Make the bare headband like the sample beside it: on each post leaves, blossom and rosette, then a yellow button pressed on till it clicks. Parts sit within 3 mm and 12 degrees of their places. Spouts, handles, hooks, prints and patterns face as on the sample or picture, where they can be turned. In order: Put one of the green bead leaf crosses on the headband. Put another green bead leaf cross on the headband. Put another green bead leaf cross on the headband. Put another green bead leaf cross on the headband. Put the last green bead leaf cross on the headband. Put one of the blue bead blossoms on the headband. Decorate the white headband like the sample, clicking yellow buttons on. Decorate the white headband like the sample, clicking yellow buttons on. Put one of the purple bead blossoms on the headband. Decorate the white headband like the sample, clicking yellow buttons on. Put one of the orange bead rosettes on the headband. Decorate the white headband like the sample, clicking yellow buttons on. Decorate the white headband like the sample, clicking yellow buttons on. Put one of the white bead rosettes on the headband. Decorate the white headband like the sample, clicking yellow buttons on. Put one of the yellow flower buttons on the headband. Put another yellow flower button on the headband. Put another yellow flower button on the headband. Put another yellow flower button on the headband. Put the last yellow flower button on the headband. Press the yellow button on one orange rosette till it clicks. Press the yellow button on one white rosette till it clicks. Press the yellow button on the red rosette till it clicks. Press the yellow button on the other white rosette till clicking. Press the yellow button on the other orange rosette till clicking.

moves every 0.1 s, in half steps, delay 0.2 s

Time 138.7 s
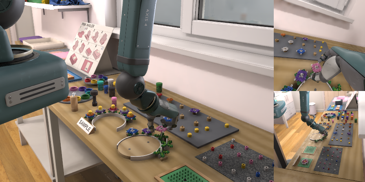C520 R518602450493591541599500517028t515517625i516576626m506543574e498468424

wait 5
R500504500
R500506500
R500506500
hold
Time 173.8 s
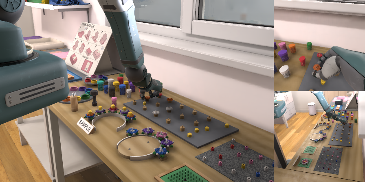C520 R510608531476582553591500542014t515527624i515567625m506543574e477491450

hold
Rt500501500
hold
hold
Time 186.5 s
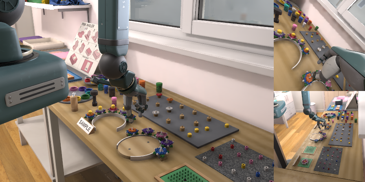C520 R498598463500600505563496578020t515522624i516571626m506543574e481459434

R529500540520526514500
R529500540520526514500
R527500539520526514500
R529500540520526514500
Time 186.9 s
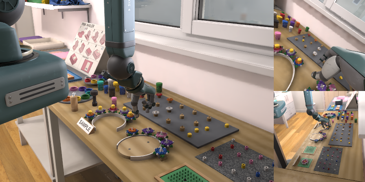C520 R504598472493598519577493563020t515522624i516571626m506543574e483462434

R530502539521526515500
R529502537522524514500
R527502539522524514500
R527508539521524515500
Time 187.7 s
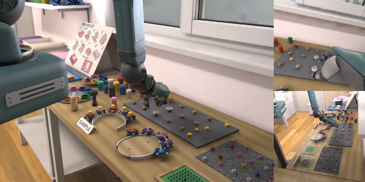C520 R515600490485585550595498531020t515522624i516571626m506543574e485471438

R503526503
R501514498
hold
hold
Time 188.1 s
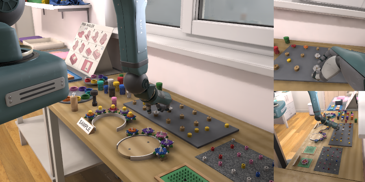C520 R516607493485583554596500527020t515522624i516571626m506543574e487479440

R500498500
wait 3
Rt500502500i500498500
Rm500500499
Rm500501500
Rt500502500i500498500m500500499
Rm500500501
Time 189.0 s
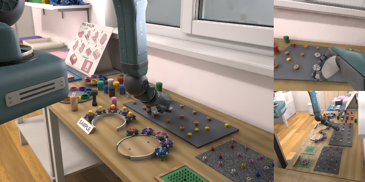C520 R516607492485583554596500527018t515524624i516569626m506543574e487479440

Rm500500499
Rt500501500i500498500m500500501
Rt500501500m500500499
Rt500502500m500500501
Ri499500500
Ri499500500
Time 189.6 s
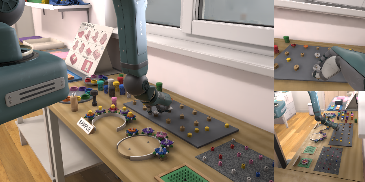C520 R516607492485583554596500527015t516526625i516567626m506543574e487479440

hold
hold
hold
hold
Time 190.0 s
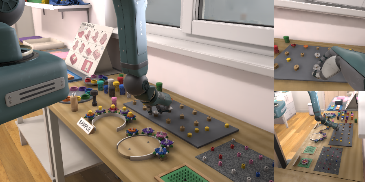C520 R516607492485583554596500527014t516527625i515567626m506543574e487479440

hold
R500496500
R500492500
R500488500
R500490500
R500494500
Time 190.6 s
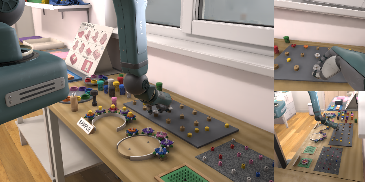C520 R516607492485583554596500527014t516527625i515567626m506543574e487478440

hold
hold
R498488499
R498478493
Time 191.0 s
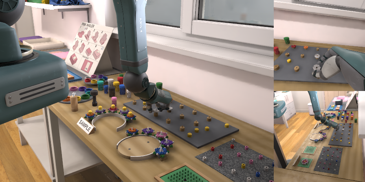C520 R516605492485583554596500527014t516527625i515567626m506543574e487477439

R494470474500504500500
R489470448502506501500
R481476426500508500500
R477488413500508500500
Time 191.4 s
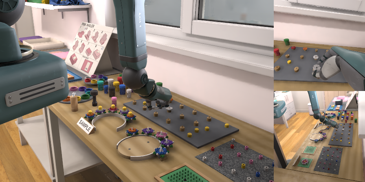C520 R516601489485583554597500526014t516527625i515567626m506543574e486473438

R475498406500510500500
R477502407500510500500
R479508414500510500500
R481514424500510500500
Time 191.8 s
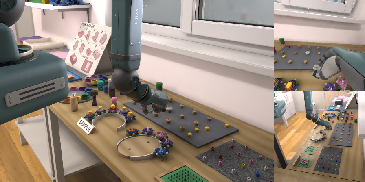C520 R511598471489582556598500519014t516527625i515567626m506543574e489469434

R486520446
R492522469500504500500
R498516487
hold
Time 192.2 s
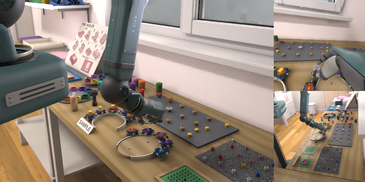C520 R508601457492582556599500514014t516527625i515567626m506543574e494472431

hold
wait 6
R499502502
R499504502
R499504502
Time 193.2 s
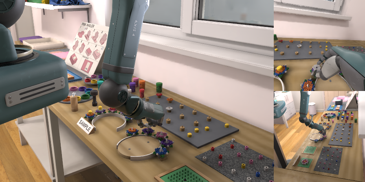C520 R508603456493582556599500513014t516527625i515567626m506543574e495474431

hold
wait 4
R500502500
R500504500
R500506500
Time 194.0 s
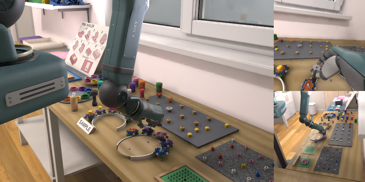C520 R507603457493582556599500513014t516527625i515567626m506543574e495475432

hold
R500502500
hold
hold
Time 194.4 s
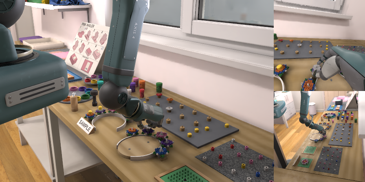C520 R507604457493582556599500513014t516527625i515567626m506543574e495476432

R500504500497498500500
R500506500496496499500
R502504501491492498500
R500500503484488497500
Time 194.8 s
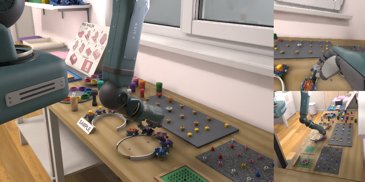C520 R507605457492583556599500514014t516527625i515567626m506543574e495476432

R500498503480482496500
R500496506475478495500
R500498506475476495500
R500498506477476493500
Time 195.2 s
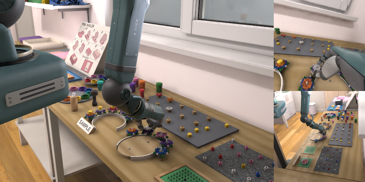C520 R507605457490588547598500522014t516527625i515567626m506543574e494473431

R500498503484480494500
R500498503488486495500
hold
hold
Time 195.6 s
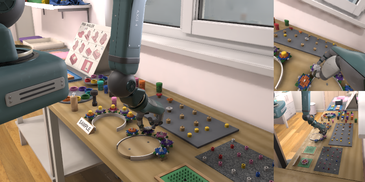C520 R508605457488594531593500537014t516527625i515567626m506543574e492468431

hold
Rt499499500
Rt499496500i500504500
hold
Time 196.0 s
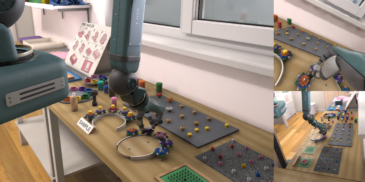C520 R507605457488595528592500540014t516527625i515567626m506543574e492468431

Rt500497500
hold
hold
hold
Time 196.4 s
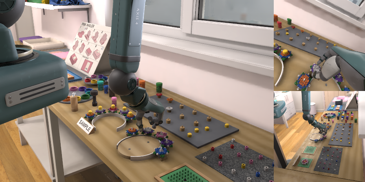C520 R507605457488595528592500540019t515523625i515571626m506544574e492468431

R500490500
R500478500
R504470517498496499500
R509470542497488497500
R513476571494482495500
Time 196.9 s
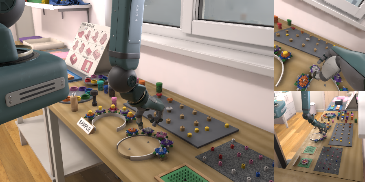C520 R507602457488595528592500540019t515523625i515571626m506544574e491466430

R516486592492476494500
R519492605492474494500
R519498608492476494500
R519498608492476494500
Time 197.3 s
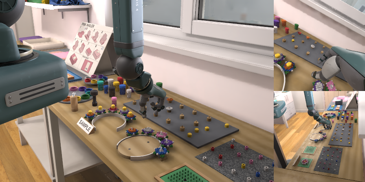C520 R511598472488597522585499552019t515523625i515571626m506544574e486461431

R516498608492476494500
R517498606494478492500
R517500606494478492500
R517500606494478492500
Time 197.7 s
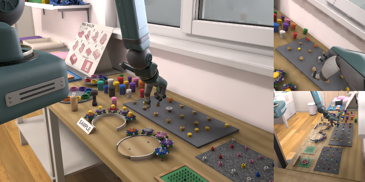C520 R514598494489598514575499566019t515523625i515571626m506544574e482465437

R517500606494480492500
R517498606494480492500
R519498605494480492500
R519504605494480492500
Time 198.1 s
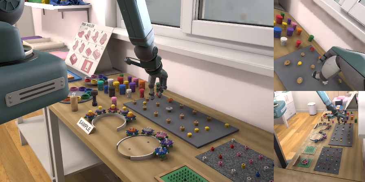C520 R518598516492599507564499577019t515523625i515571626m506544574e480474443

R518512602496482492500
R514522583498486493500
R509534555498490496500
R505536528
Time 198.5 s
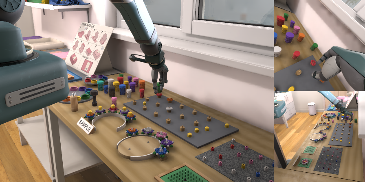C520 R522600537497600502553500585019t515523625i515571626m506544574e478490448

R502530510
R500520503
hold
hold
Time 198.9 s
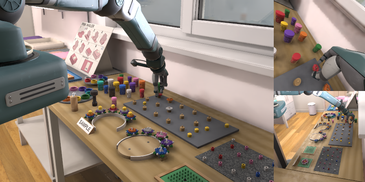C520 R523606542498600500550501587019t515523625i515571626m506544574e478505450

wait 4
Rt500503499i500497499
Rm500500499
hold
Rt500501500
Rm500500499
hold
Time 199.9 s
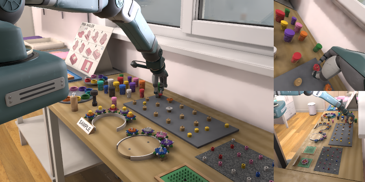C520 R523607542498600501550500586015t515526624i515568625m507544573e478506450

hold
Rm500500499
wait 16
Rt500498500i500501500m500500501
Rt500497500i500503500m500500502
Ri500503501
hold
Rt500499500
hold
hold
Rt500501500i500497499
Rm500500499
Rt500504501i500495500m499500500
hold
Rt500501500i499500500
Rt500502500i500498500m500500499
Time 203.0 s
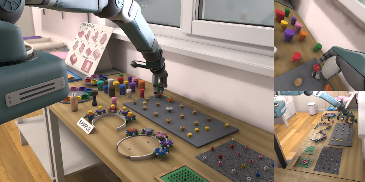C520 R523607542498600501550500586017t515524624i515569625m506544574e478506450

Ri500499500m500500501
hold
hold
hold
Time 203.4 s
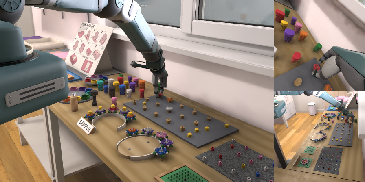C520 R523607542498600501550500586013t515527625i515567626m506543574e478506450

hold
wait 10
R500496500
R500490500
R500488500
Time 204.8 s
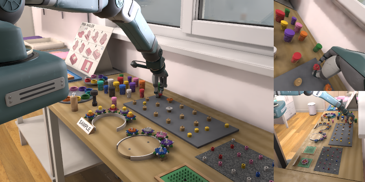C520 R523607542498600501550500586013t515527625i515567626m506543574e478506450

R500490500
R500494500
hold
hold
